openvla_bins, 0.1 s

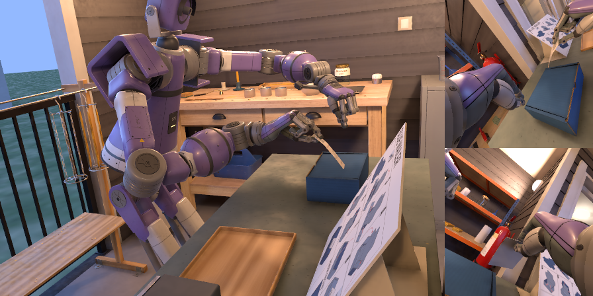R 245 -26 1022, 84 49 -23, 35 -81 -46, 0, tips 15 44 123, 17 53 124, 6 45 63, -10 43 56. L 373 -74 1197, 22 97 -7, -28 13 95, 0, tips 14 -38 125, 18 -50 125, 6 -44 72, -10 -40 64. Base. Camera 468, -11 -95 -28

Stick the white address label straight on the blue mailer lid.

139 123 141 128 128 128 0 128 128 128 128 128 128 128 128 128 128 128 128 128 128 128 128 128 128 0 128 128 128 128 128 128 128 128 128 128 128 128 128 128 128
